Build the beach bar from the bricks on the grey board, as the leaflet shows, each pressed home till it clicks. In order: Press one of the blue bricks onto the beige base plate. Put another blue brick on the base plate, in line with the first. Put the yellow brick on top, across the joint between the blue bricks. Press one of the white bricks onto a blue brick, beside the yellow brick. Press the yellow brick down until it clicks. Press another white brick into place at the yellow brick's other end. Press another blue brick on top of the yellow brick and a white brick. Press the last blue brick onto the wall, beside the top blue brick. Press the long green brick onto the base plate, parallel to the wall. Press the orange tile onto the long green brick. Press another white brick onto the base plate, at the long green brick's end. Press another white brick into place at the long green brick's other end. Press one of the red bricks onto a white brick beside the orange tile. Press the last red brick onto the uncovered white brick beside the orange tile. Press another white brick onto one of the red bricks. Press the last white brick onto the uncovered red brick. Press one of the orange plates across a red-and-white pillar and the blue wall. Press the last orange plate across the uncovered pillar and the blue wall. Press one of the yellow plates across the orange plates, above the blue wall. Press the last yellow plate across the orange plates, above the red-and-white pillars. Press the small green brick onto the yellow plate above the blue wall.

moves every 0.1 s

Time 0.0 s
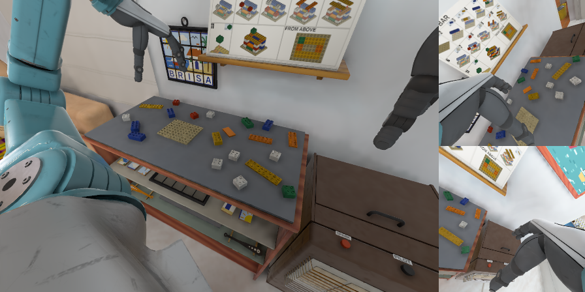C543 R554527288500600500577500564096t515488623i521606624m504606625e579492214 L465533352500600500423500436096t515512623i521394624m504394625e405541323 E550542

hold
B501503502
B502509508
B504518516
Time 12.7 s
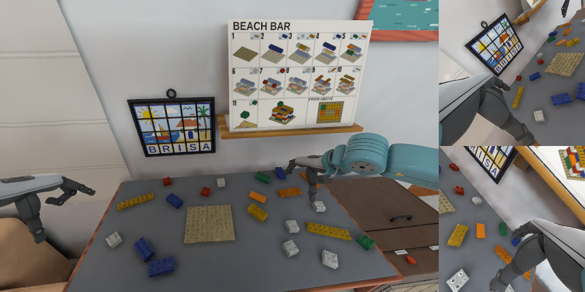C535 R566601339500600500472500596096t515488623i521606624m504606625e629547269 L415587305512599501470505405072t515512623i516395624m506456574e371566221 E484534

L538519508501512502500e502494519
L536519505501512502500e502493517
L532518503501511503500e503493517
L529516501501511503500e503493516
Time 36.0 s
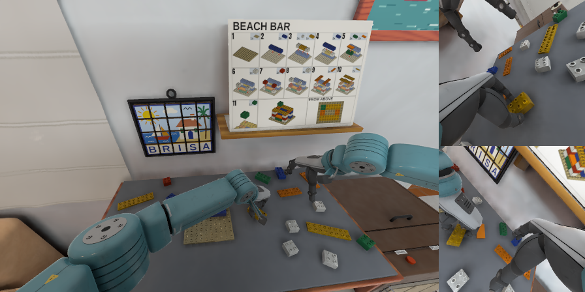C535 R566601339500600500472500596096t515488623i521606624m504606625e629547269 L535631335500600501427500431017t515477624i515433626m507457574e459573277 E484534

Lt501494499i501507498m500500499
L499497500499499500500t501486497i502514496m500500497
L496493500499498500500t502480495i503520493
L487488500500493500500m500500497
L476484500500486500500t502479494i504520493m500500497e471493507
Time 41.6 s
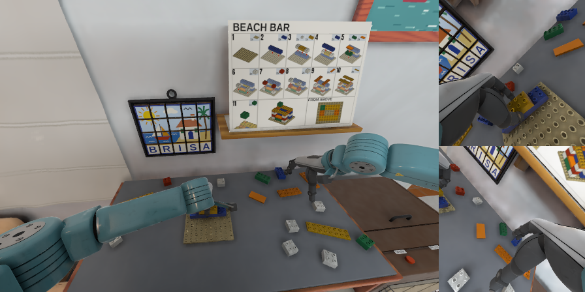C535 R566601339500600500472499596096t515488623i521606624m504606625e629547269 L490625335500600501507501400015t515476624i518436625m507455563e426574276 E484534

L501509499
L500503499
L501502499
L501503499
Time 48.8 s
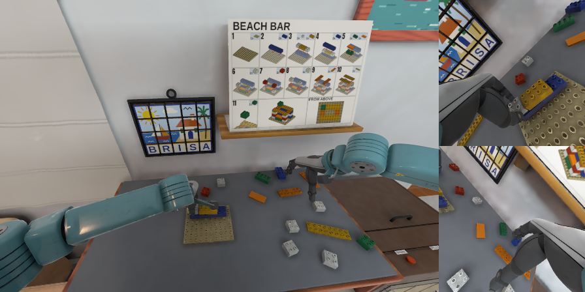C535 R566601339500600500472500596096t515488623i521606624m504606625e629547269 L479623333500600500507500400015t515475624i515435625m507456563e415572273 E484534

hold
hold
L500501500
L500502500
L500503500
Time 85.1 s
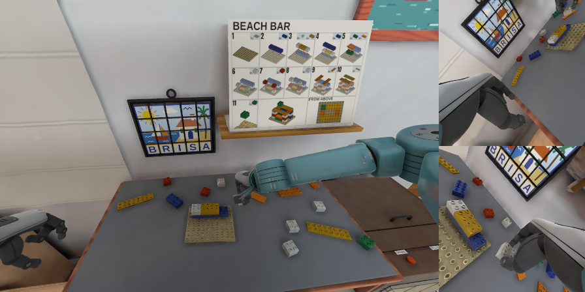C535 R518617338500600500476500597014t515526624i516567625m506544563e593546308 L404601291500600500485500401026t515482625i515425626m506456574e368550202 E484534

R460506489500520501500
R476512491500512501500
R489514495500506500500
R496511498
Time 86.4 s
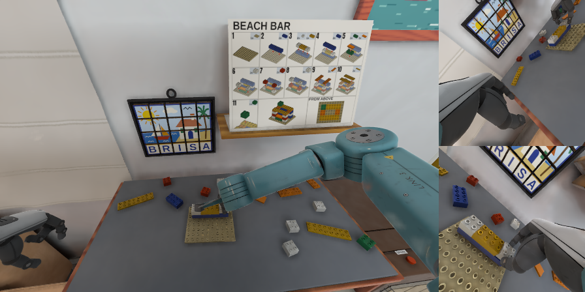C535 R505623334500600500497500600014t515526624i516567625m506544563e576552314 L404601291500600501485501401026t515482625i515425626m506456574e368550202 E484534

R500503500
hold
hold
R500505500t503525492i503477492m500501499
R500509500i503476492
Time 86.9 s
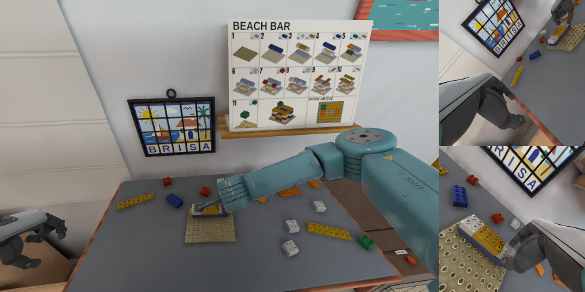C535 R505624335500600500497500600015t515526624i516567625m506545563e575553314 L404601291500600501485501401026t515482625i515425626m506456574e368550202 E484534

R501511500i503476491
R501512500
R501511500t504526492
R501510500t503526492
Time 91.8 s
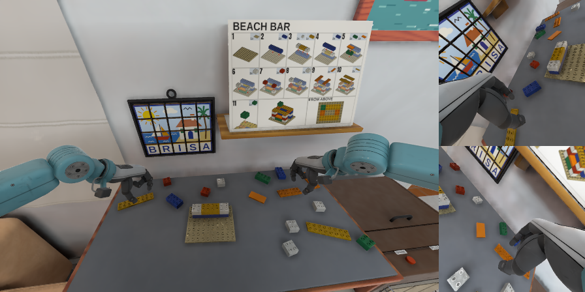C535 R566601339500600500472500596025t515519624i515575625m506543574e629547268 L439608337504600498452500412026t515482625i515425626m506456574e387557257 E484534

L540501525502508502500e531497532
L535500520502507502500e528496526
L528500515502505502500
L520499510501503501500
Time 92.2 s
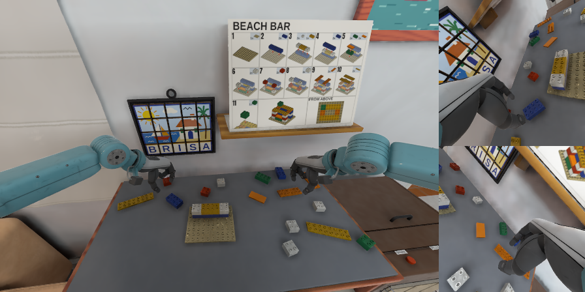C535 R566601339500600500472500596025t515519624i515575625m506543574e629547268 L454608346501600499443500418026t515482625i515425626m506456574e399555268 E484534

L511500505501502501500
L504500502
hold
hold
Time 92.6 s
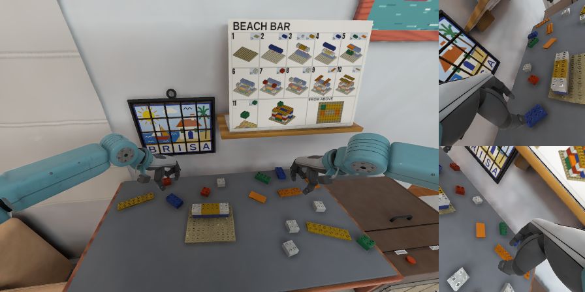C535 R566601339500600500472500596025t515519624i515575625m506543574e629547268 L457608348500600500442500419026t515482625i515425626m506456574e401555270 E484534

L500509500t501505500i500495500
L500520500
L500532500
L500538500t500502500
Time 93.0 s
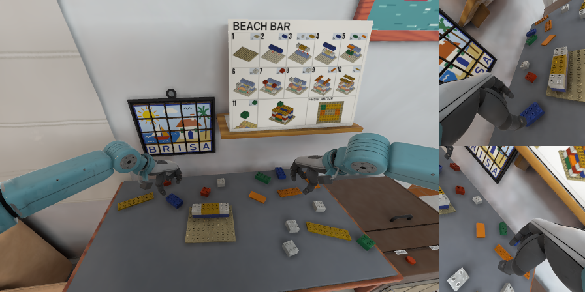C535 R566601339500600500472500596025t515519624i515575625m506543574e629547268 L457615348500600500442500419032t515486625i515421626m506456574e402559270 E484534

L500533500500500499500
L500521500e503508500
L500509500
L500503500
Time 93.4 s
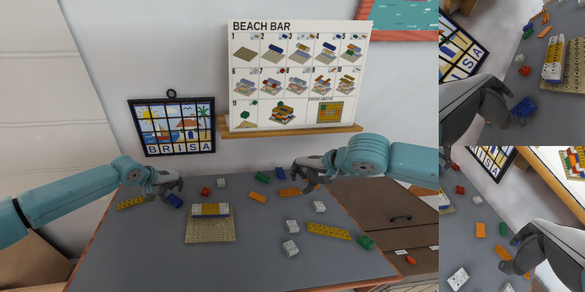C535 R566601339500600500472500596025t515519624i515575625m506543574e629547268 L457625348501600500442500419033t515486625i515420626m506456574e403564269 E484534

hold
hold
hold
L500504500t500494500i500505500
L500509500
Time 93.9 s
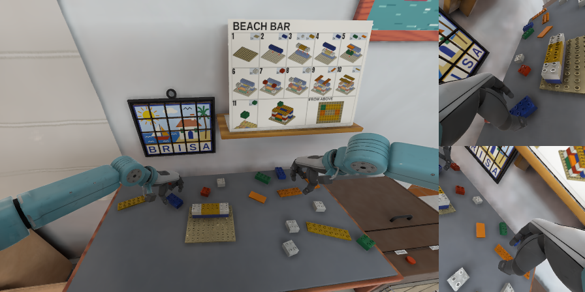C535 R566601339500600500472500596025t515519624i515575625m506543574e629547268 L457626348501600500442500419032t515486625i515421626m506456574e404564270 E484534

L500511500i500505500
L500510500500500501500t500495500i500506500
L500508500t500495500i500506500
L500506500i500506500
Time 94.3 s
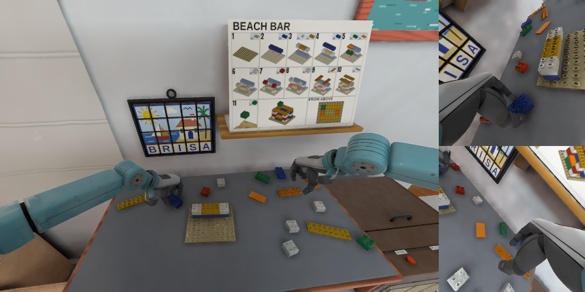C535 R566601339500600500472500596025t515519624i515575625m506543574e629547268 L457630348500600500442500419022t516479625i515428626m506456574e405566270 E484534

Lt500495500i500506500
Lt500495500i500506500
Lt500494500i500506500
Lt500492498i501508498m500500499
Lt501485495i502515495m500500497
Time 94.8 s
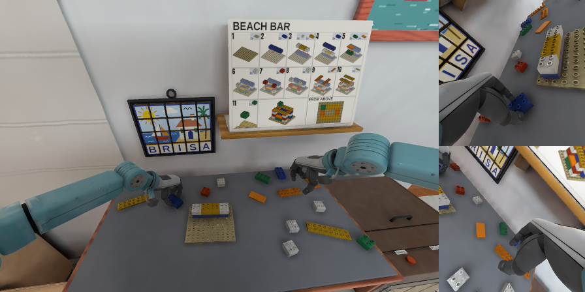C535 R566601339500600500472500596025t515519624i515575625m506543574e629547268 L457631348500600500442500419016t515475625i515433626m506456574e405566270 E484534

Lt501478493i503521492
L501496499500499500500m500500497
L503491498500497500500t502478494i503521493m500500497
L510483495500493500500m500500497
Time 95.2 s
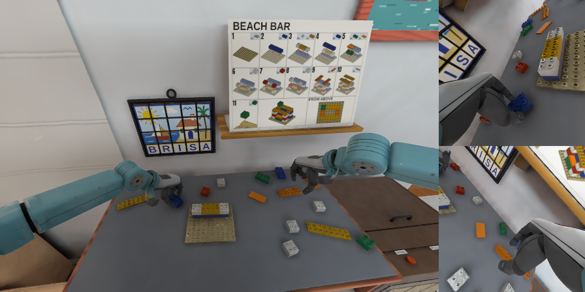C535 R566601339500600500472500596025t515519624i515575625m506543574e629547268 L458629347500600500443500418015t515475624i515434625m507456570e404565269 E484534

L518476491500488500500m500500497
L529472487500481500500
L536474483500475500500m500500497
L541481481500472500500
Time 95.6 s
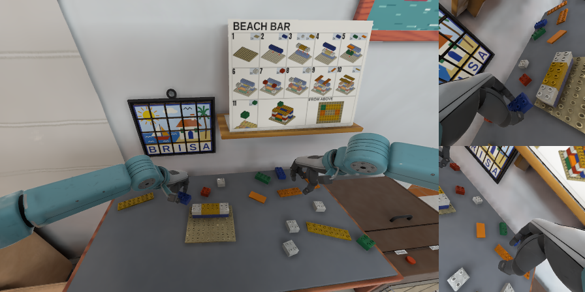C535 R566601339500600500472500596025t515519624i515575625m506543574e629547268 L466620343500600500461500408015t515475624i515434625m507456568e406561271 E484534

L540489482500472500500
L535498485500476499500m500500497
L527503488500481499500e527504510
L516505492500488500500
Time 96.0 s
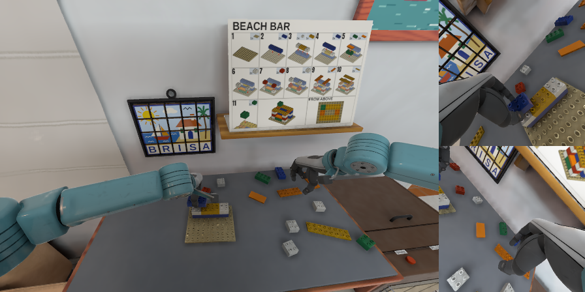C535 R566601339500600500472500596025t515519624i515575625m506543574e629547268 L482616336500600500496500400015t515475624i515434625m507456564e417562277 E484534

L507505496m500499499
L502504499
hold
L500500500500500500500
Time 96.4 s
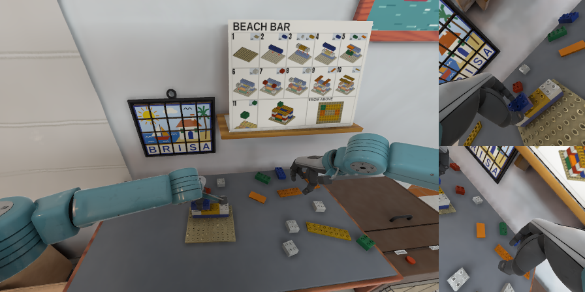C535 R566601339500600500472500596025t515519624i515575625m506543574e629547268 L485618335500600500503500400015t515475624i515434625m507455563e419563277 E484534

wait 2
L500501499
L500502499500501500500
L500502499
L500502500500501500500
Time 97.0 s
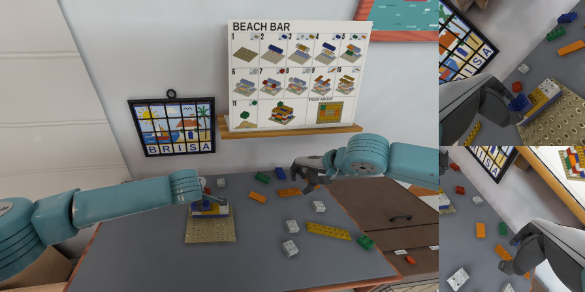C535 R566601339500600500472500596025t515519624i515575625m506543574e629547268 L485619334500600500503500400015t515475624i515434625m507455563e419563277 E484534

L500502500
L500502500
hold
L500502500
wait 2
L500500500
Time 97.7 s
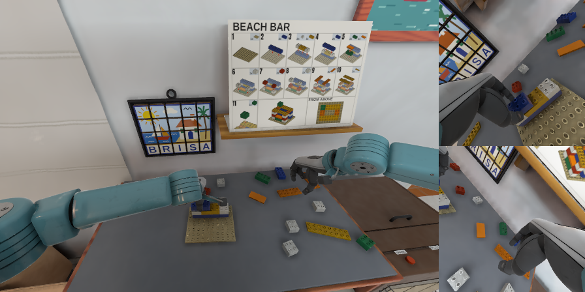C535 R566601339500600500472500596025t515519624i515575625m506543574e629547268 L485619334500600500502500400015t515475624i515434625m507455563e419563277 E484534

L500498500
L500498500500499500500
L500499500500498500500
L501500499
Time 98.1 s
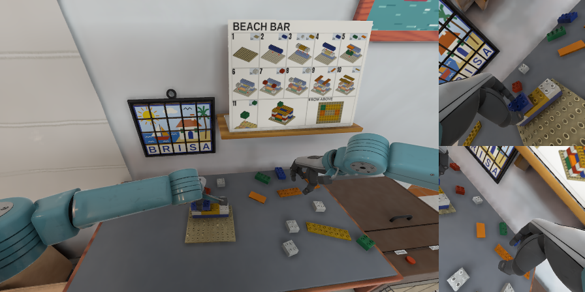C535 R566601339500600500472500596025t515519624i515575625m506543574e629547268 L485619334500600500503500400015t515475624i515434625m507455563e419563277 E484534

L501502500
L500502500
L500503500
hold
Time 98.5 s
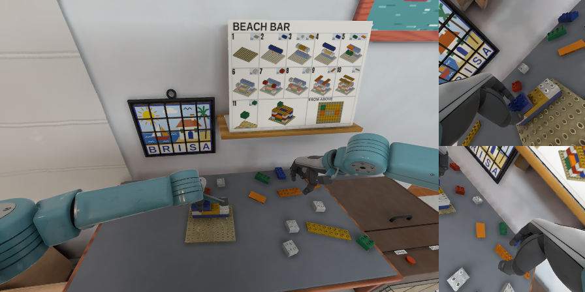C535 R566601339500600500472500596025t515519624i515575625m506543574e629547268 L485619334500600500504500400015t515475624i515434625m507455563e420564277 E484534

hold
L500506500t503474492i504524492
L500510500t503469489i505528489
L500514499t504468488i505529488
L500517499
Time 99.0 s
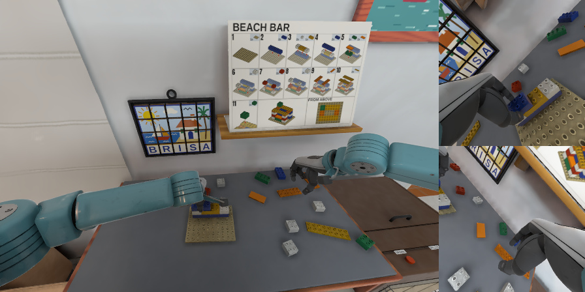C535 R566601339500600500472500596025t515519624i515575625m506543574e629547269 L485620335500600501504501400015t515474624i515435625m507455563e420565278 E484534

L499515500
hold
L499508499
L499503499
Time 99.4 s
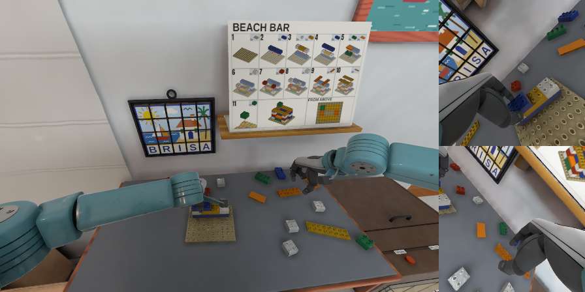C535 R566601339500600500472500596025t515519624i515575625m506543574e629547269 L485621335500600501504501400015t515475624i515435625m507455563e420565278 E484534

L500502499
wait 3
Lt502476493i504523492
L500502500t500492498i501508498
L500501500t500501500i500499500
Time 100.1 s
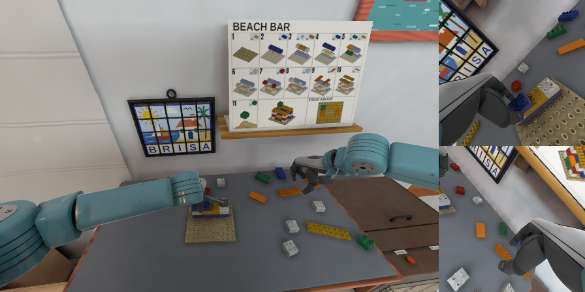C535 R566601339500600500472500596025t515519624i515575625m506543574e629547268 L485620334500600500504500400016t515475624i515434625m507455563e420565277 E484534

L500500500t500501500
L500497499t500501500i500498500
L499493499t500502500i500498500e497493501
L496487498t500505500i500495500m500500502
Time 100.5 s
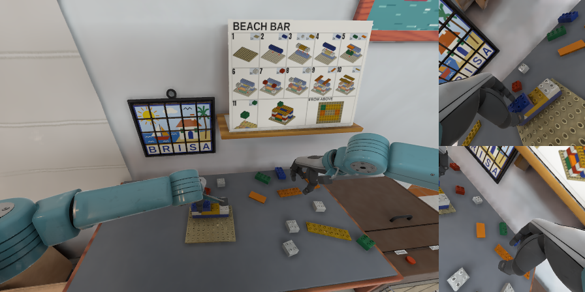C535 R566601339500600500472500596025t515519624i515575625m506543574e629547268 L485618334500600500504500400020t515478624i515431625m507455563e419563277 E484534

L491482496500501500500t500505500i500493500m500501506
L480481489i500495500
L467482483500502500500t500501500m500500506
L455484477500503500500m500500506e452488477
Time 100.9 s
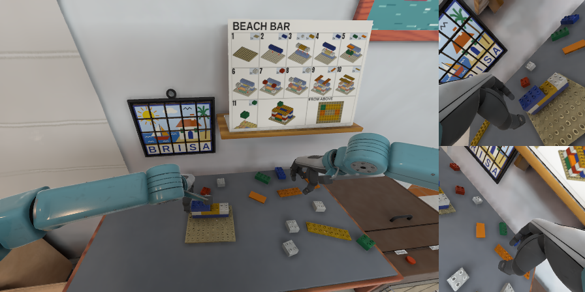C535 R566601339500600500472500596025t515519624i515575625m506543574e629547268 L475610329500600501502501400026t515482624i515426625m507456570e410560274 E484534

L448486472500504500500e447488469
L445487470499504500500e447489461
L445488470499504500500m499500502e449488455
L444488471499504500500
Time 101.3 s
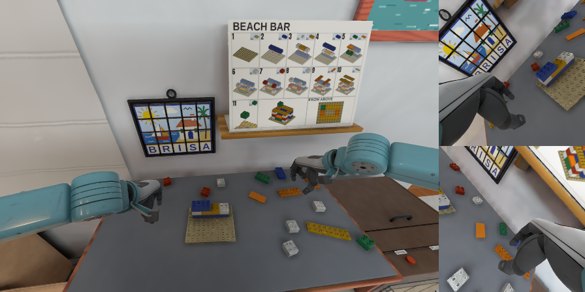C535 R566601339500600500472500596025t515519624i515575625m506543574e629547268 L452605316500600501496501400026t515482624i515426625m506456574e388555259 E484534

L444489470499503500500
L444489471500503500500
L444492470500504500500
L444495470499504501500
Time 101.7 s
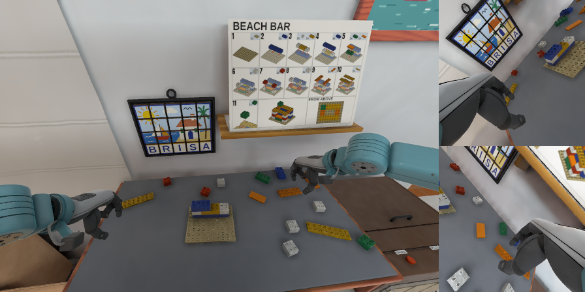C535 R566601339500600500472500596025t515519624i515575625m506543574e629547268 L428601304500600501490501400026t515482624i515425625m506456574e372551234 E484534

L445497471499503500500
L448499473499503500500
L453501475499503500500
L465502482
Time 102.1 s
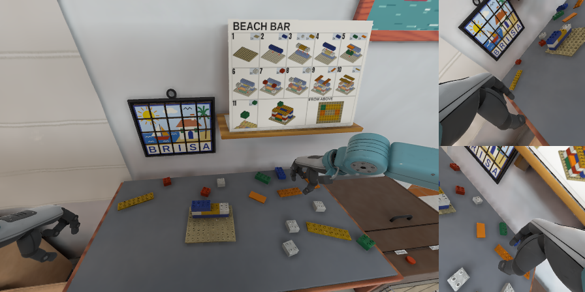C535 R566601339500600500472500596025t515519624i515575625m506543574e629547268 L408600293500600500486500401026t515482624i515425625m506456574e368549208 E484534

L477502489500502500500
L489501495
hold
hold
hold
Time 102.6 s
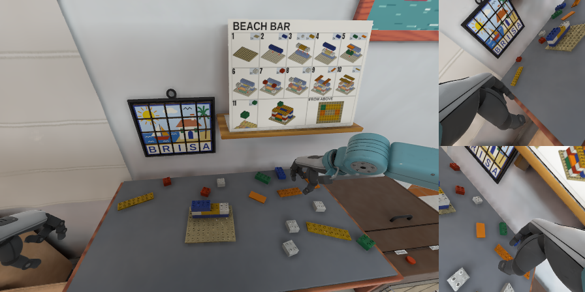C535 R566601339500600500472500596025t515519624i515575625m506543574e629547268 L404601291501600500485500401026t515482624i515425625m506456574e368548202 E484534

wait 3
R499500501
R499499501
R499499501500499499500
R499499501
